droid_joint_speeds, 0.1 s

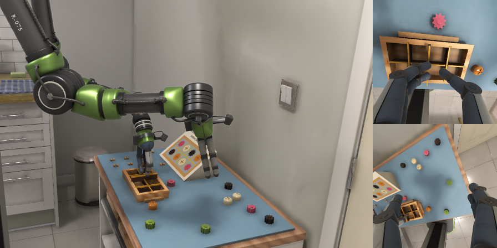R joints 12 19 78 56 -93 79, 629 -205 249, 25 23 -94, 0 -97 -24, 126, tips 0 -75 146, 12 74 147, -12 74 147. L joints -15 -2 80 42 -59 105, 456 50 83, 4 -5 -100, 29 -95 6, 15, tips 0 17 145, 12 -16 146, -12 -15 146. Torso joints 842. Base. Camera 441 -1228 683, 11 94 -31, 99 -10 5

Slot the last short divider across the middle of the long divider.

[0.00, 0.00, 0.00, 0.00, 0.00, 0.00, 0.00, 0.000, 0.000, 0.000, 0.000, 0.000, 0.000, 0.000, 0.000, 0.000, 0.00, 0.04, -0.15, 0.04, 0.07, -0.08, 0.88, 0.000, 0.000, 0.000, 0.000, 0.000, 0.000, 0.000, 0.000, 0.000, 0.000, 0.000, 0.000, 0.00]
